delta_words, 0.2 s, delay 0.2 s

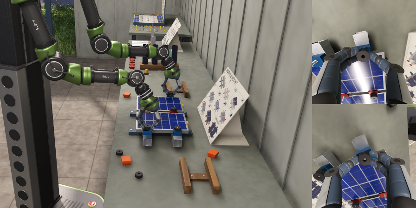R -3 743 1404, -1 100 1, -96 -1 29, 21, tips 0 -19 145, 12 20 146, -12 18 146. L 121 742 1835, -1 100 0, 97 1 -26, 22, tips 0 20 144, 12 -18 146, -12 -19 145. Base. Camera 845, 2 41 91, 100 -5 0

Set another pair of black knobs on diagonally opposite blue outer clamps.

R left 1 near 4 cw 58 close 15t500520492i500481492m500486495 L left 1 near 3 cw 58 close 15t500480491i500516494m500516494 B500500500
